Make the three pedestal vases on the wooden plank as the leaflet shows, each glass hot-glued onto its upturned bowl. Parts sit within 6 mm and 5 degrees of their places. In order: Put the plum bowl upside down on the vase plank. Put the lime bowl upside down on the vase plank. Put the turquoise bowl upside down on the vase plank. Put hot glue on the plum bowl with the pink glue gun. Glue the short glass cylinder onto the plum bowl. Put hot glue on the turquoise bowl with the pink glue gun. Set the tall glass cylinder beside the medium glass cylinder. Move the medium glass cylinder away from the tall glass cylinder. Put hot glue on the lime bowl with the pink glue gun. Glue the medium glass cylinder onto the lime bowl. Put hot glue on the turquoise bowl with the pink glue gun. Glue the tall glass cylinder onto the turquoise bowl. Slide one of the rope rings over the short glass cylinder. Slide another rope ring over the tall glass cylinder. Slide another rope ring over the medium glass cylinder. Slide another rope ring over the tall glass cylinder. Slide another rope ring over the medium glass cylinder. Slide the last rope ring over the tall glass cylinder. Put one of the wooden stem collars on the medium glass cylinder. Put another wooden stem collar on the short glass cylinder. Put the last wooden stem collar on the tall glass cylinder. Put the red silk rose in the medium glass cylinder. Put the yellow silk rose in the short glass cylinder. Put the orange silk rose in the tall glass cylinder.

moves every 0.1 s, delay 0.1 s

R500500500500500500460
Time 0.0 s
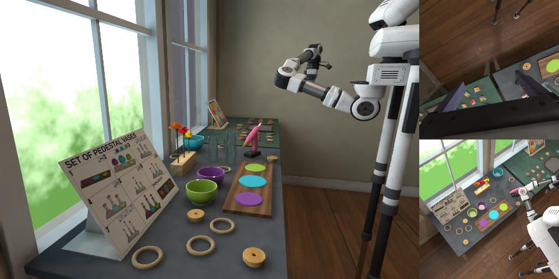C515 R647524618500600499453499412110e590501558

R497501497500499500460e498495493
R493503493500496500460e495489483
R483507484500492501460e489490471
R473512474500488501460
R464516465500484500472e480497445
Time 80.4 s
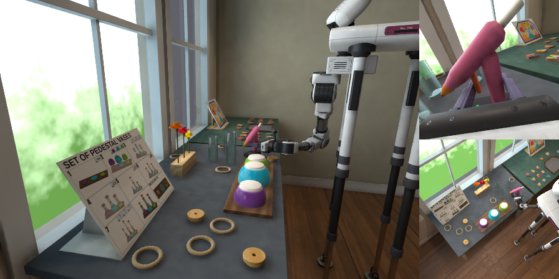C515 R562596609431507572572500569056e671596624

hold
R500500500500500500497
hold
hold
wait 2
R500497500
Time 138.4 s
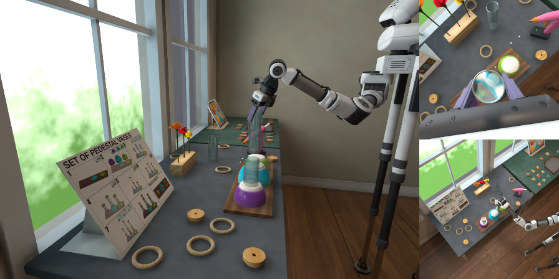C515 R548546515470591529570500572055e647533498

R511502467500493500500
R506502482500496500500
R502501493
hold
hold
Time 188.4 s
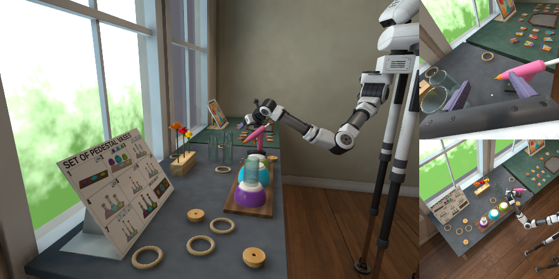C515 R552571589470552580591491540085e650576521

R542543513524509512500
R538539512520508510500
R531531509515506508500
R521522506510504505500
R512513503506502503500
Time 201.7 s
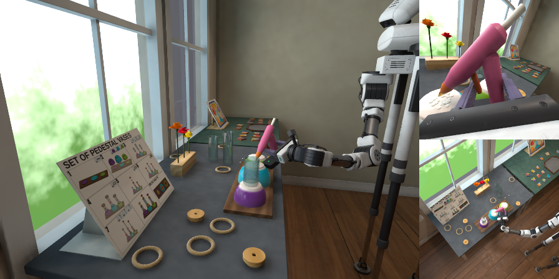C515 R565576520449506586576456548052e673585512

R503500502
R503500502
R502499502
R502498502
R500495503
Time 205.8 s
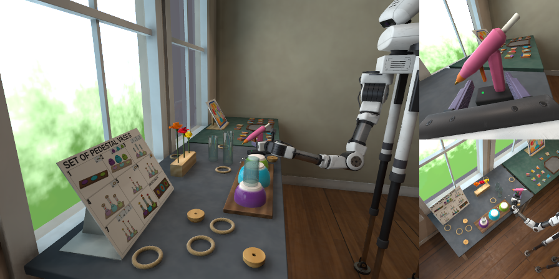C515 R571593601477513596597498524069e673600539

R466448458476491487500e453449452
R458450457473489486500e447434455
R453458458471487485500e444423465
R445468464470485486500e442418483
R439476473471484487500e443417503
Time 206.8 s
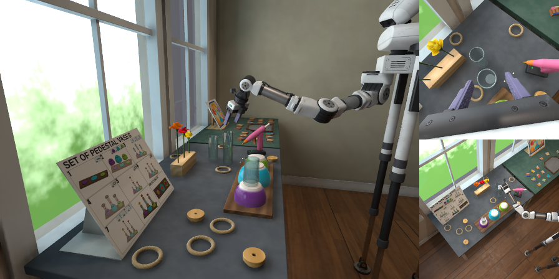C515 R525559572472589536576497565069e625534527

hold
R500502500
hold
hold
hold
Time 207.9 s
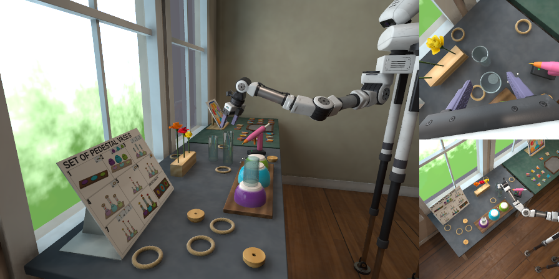C515 R523566573471590532574500567076e623534531

R500537500
R500528500e503512499
R500517500
R500507500
hold
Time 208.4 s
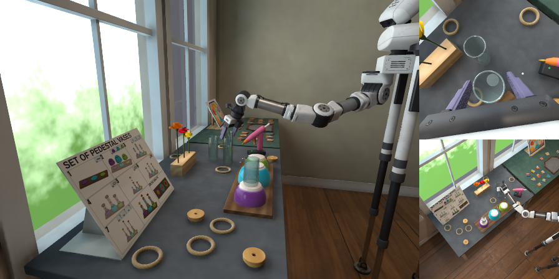C515 R523580573472590532574500567076e625542531

R500500500
hold
R500500500500500500460
R500500500500500500460
R500500500500500500460
hold
R500500500500500500460
R500500500500500500460
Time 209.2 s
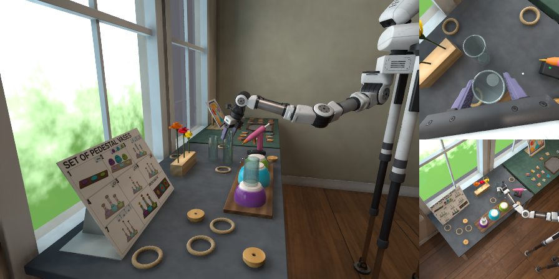C515 R523580573471590532574500567055e625543531

R500499500500500500490
R500493500500500500490
R501485498500500500490
R505472490
R510460478
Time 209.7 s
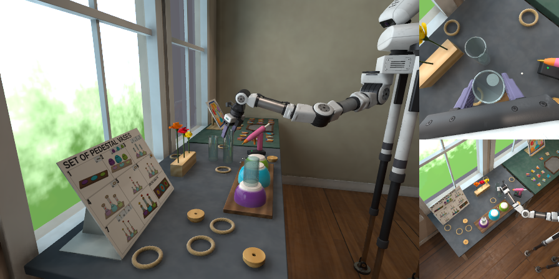C515 R523576572472591532574500567055e625542530

R517453460500499500500e512485470
R524452444500497500500e518485460
R529456430500494500500e525489455
R530462423500491500500e527491457
R528470418500489500500e530493460
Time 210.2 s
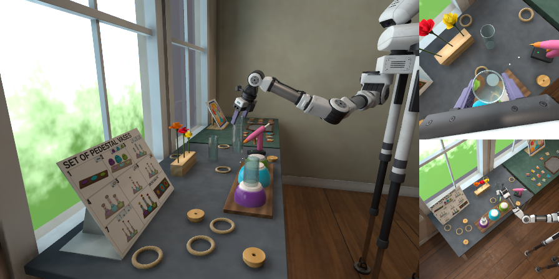C515 R534554546469590530569500572055e632535514

R524479417500489500500e530493465
R519491425500490500500e525496473
R515503438500491500500e520499479
R509512459500494499500e515505488
R505515476500496500500
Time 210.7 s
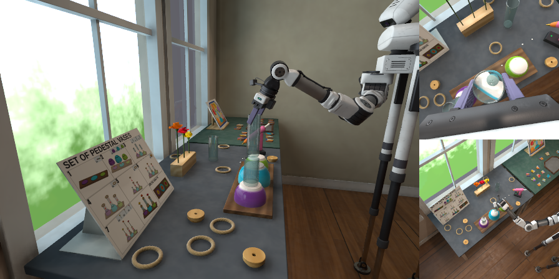C515 R545548509465590524556500583055e646533498

R502514491
R501512497
R500509500
R500506500
R500503500
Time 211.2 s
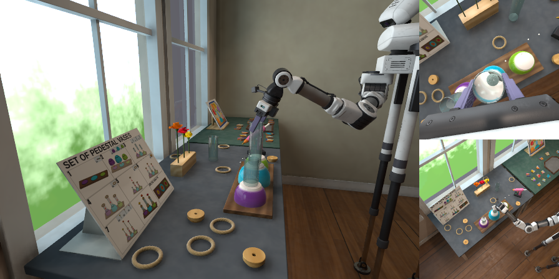C515 R545555505464590523554500584055e649537497

R500501500
hold
hold
hold
hold
hold
hold
hold
hold
hold
hold
hold
R500501501
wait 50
R500500500
hold
R500499500
R500498500
R500497500
hold
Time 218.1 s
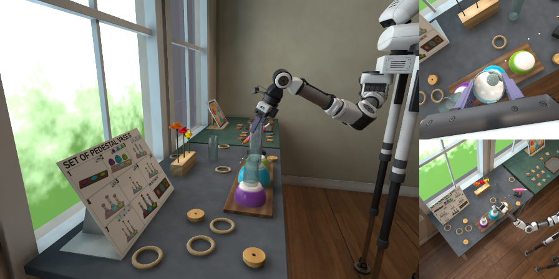C515 R545555505464590523554500584055e649538497

R500496500
hold
hold
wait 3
R500498500
R500497500
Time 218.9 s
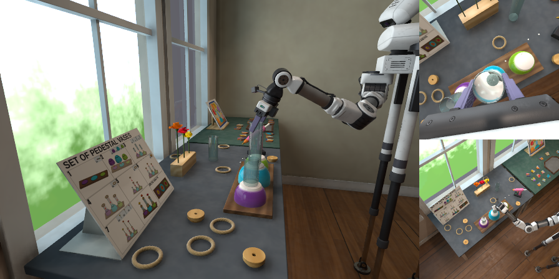C515 R545555505464590523554500584055e649537497

R500496500
R500496499
hold
R500498500
R500498500
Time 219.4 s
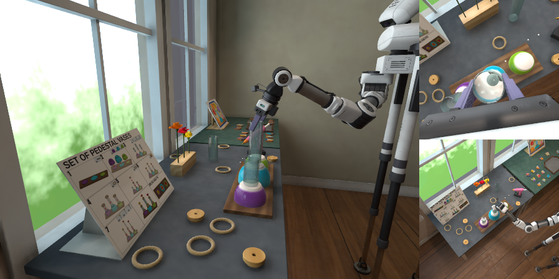C515 R545553505464590523554500584055e649536497

hold
hold
hold
R500496500500500500507
R500492501
R498487505500501500500
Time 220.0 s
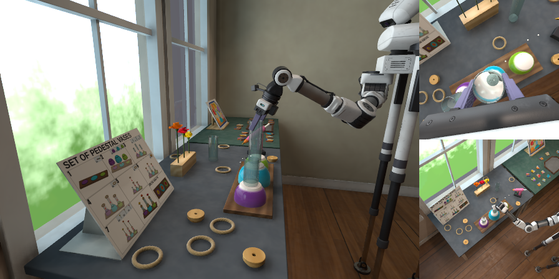C515 R545552505464591523554500584055e648536497

R495484512
R490487526500503500500
R485494540500505500500e484492514
R480503551500506500500e481496519
R478510558500506500500e477501525
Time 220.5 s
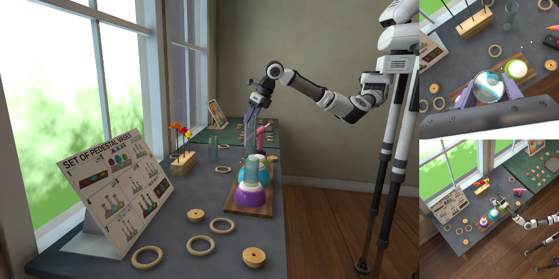C515 R540547517466591525558500581055e643532501

R479515562500506500500e478505527
R480517562500507500500e478504529
R482519561500507501500e480505528
R483521560500507500500
R484525558500506500500
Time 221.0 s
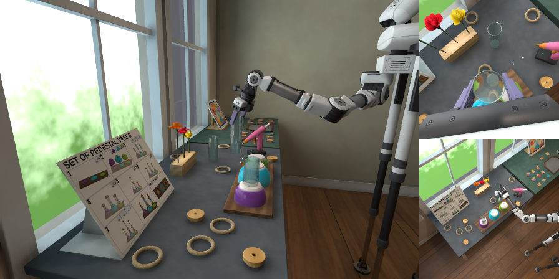C515 R529557549469591529568500574055e632533515

R486528554500506500500
R489531543500505501500
R492531530500503500500
R495529516500501500500e498511511
R498525507e501509503
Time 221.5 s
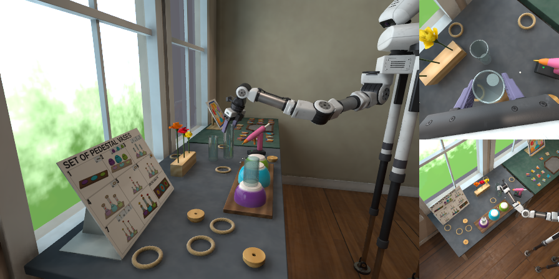C515 R523572572472591531574500568055e624539530

R500518501
R501512499
R501507499
R500503500
R500500500
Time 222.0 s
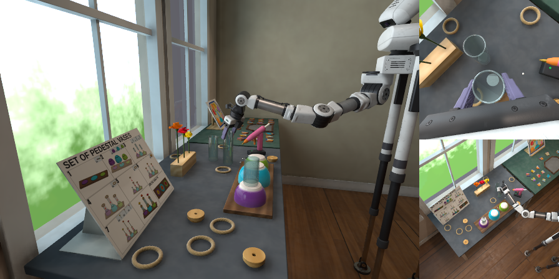C515 R522580573471591531574500568055e625543531

hold
hold
R500501500500501500530
hold
R500501500500500500500
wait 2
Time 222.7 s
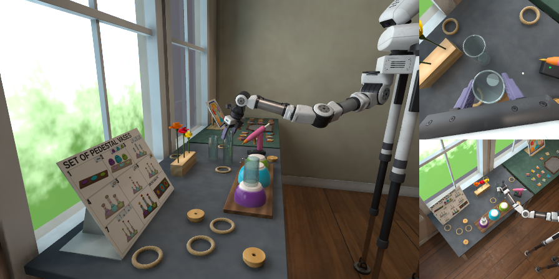C515 R523580573472591531574500567055e625543531

hold
hold
hold
R500496500
R500489500
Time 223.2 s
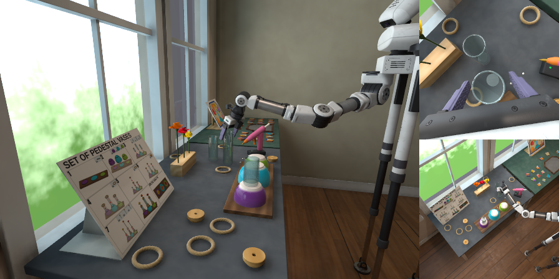C515 R523580573472591531574500567085e625543531

R501477501
R502463502501501500500
R507456507504503501500e500485494
R515457514508505503500e505493486
R526471520514508505500
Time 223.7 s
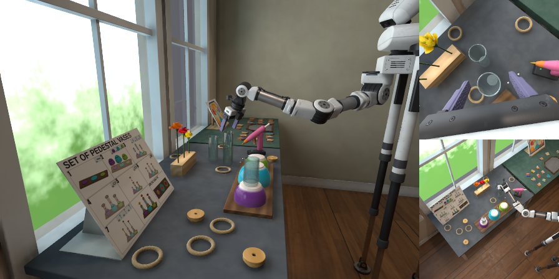C515 R524566574471590534575499566085e624537530

R536491524519511507500
R543511525523513509500
R548524522525513511500
R549533518526513511500
R548538516527513512500e556576508
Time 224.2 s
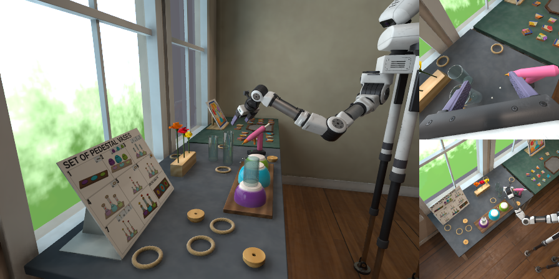C515 R542563586469568566587491549085e638560520

R546542516526512513500e558570519
R545544515525511513500e558563529
R542543513523509512500e553552535
R538539511521508510500e545539534
R531532509516506508500
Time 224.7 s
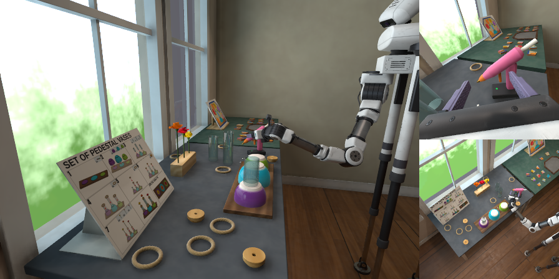C515 R566583594474525593596496528085e667594531

R521522506510504505500
R512513503505502503500
R505505501502501501500
hold
hold
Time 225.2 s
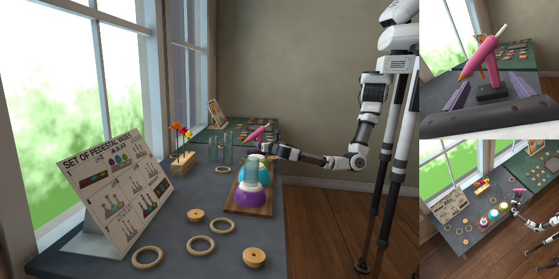C515 R576593597478507597598500522085e678603540

hold
hold
R499502506500500500484
R497505512
R495507520
R494507525
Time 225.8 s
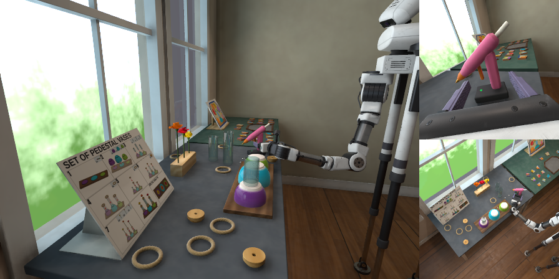C515 R575594600479507597598500521085e677602541

R494506527
R495505525500500500500
R496503521
R496501517
R497500511
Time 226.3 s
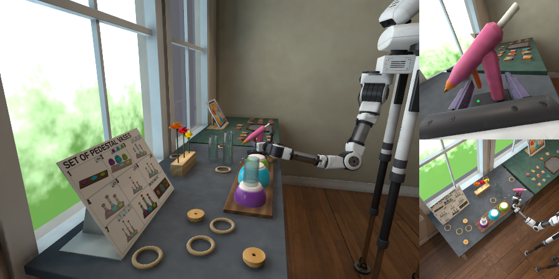C515 R572597612479507598598500521069e674602544

R499500507
hold
hold
R500500500
hold
R500500500500500500497
R500500500500500500496
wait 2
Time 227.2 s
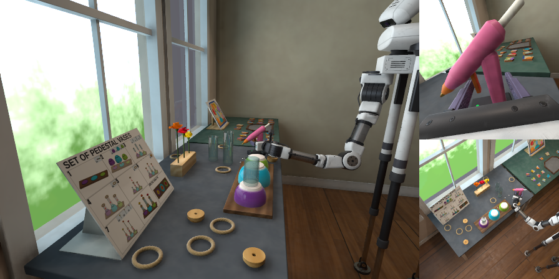C515 R572597615479507597598500521069e673602544

hold
R500500500500500500497
hold
R500500500500500500497
hold
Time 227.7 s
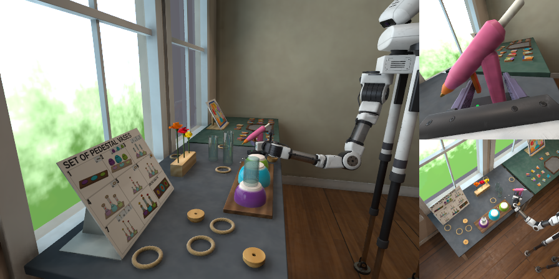C515 R572597615479507597598500521059e673602544

R500500500500500500497
hold
R500500500500500500497
hold
R500500500500500500497
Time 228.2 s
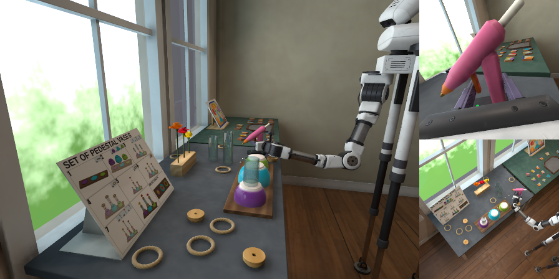C515 R572597615479507597598500521054e673602544

hold
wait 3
R500497500
R500494500
R500487500
R500481500e496496494
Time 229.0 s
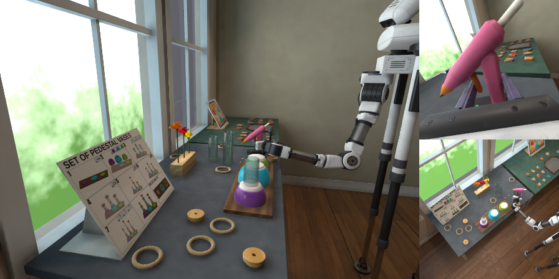C515 R572595615479507597598500521052e673602544

R500478500e495496493
R500479499
R500485499
R500490500
R500495500
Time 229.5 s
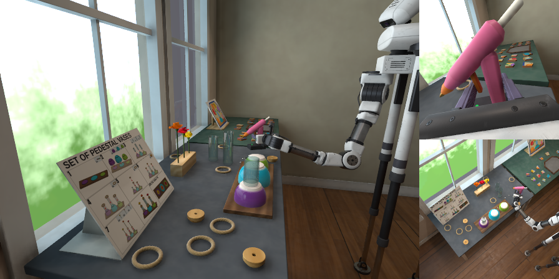C515 R572586615479507597598500521052e671600542

hold
hold
B501500500
B508497500
B520493500
B534487501
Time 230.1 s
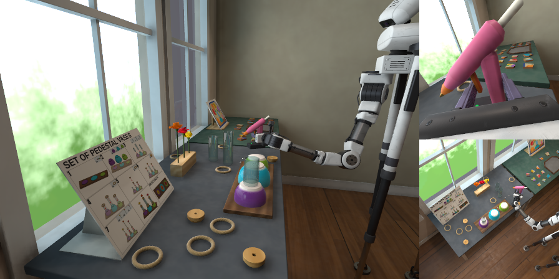C515 R570585616479507597598500521052e670600542

B546482501
B554479501
B557478501
B556479501
B551481501
